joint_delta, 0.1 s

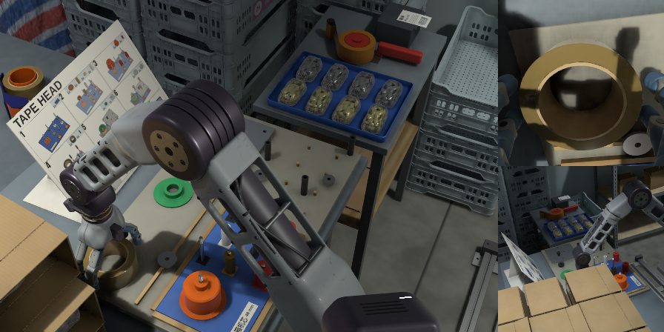R joints 9 38 102 0 39 86, 865 -86 59, 1 0 -100, -8 -100 0, 119, tips 19 -67 147, 18 67 147, -18 67 147, -18 -68 147. Torso joints 334. Base. Camera 232 489 1169, 32 -61 -72, -89 -46 0

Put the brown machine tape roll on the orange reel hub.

R500503501500495500499t500501500i500500500m500499500r500500500 B500500500
